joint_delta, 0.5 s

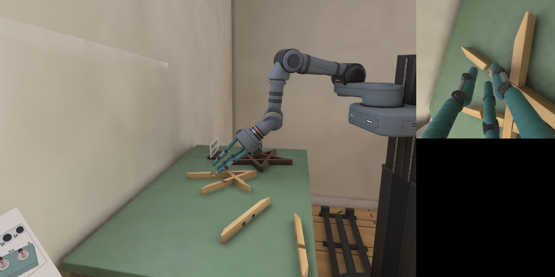R joints 63 -75 69 105 26 -51 -138, 689 -62 50, 76 1 -65, -32 -86 -39, 29. Torso joints 882. Base. Camera 768 1199 486, -3 -97 -24, -100 4 -3

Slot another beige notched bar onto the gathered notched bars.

R488428420592442487512523 B500500500
